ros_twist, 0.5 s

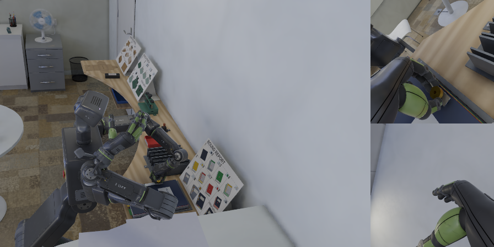R 140 -299 1511, 32 76 56, 75 -56 34, 96, tips 15 -12 123, 21 106 124, 4 106 125, -13 107 122, -28 104 102. L 421 99 851, 1 0 -100, 92 -38 1, 17, tips 15 -31 124, 23 -65 125, 6 -62 124, -9 -40 64, -21 -40 58. Base. Camera -91 -1352 2117, 35 80 -50, 93 -34 10

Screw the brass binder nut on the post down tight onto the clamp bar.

right_twist: {linear: {x: -0.001, y: 0.001, z: 0.000}, angular: {x: 0.00, y: 0.00, z: 0.00}}
right_gripper: {position: 0.096}
right_thumb: {thumb_x: 0.000, thumb_y: 0.000, thumb_z: 0.000}
right_index: {index_x: 0.000, index_y: 0.000, index_z: 0.000}
right_middle: {middle_x: 0.000, middle_y: 0.000, middle_z: 0.000}
right_ring: {ring_x: 0.000, ring_y: 0.000, ring_z: 0.000}
right_little: {little_x: 0.000, little_y: 0.000, little_z: 0.000}
left_twist: {linear: {x: -0.006, y: 0.003, z: 0.000}, angular: {x: 0.01, y: 0.00, z: -2.16}}
left_gripper: {position: 0.002}
left_thumb: {thumb_x: 0.002, thumb_y: -0.012, thumb_z: -0.002}
left_index: {index_x: 0.000, index_y: 0.005, index_z: 0.000}
left_middle: {middle_x: 0.000, middle_y: 0.002, middle_z: -0.001}
left_ring: {ring_x: -0.002, ring_y: 0.000, ring_z: -0.009}
left_little: {little_x: -0.001, little_y: -0.002, little_z: -0.007}
cmd_vel: {linear: {x: 0.000, y: 0.000}, angular: {z: 0.000}}
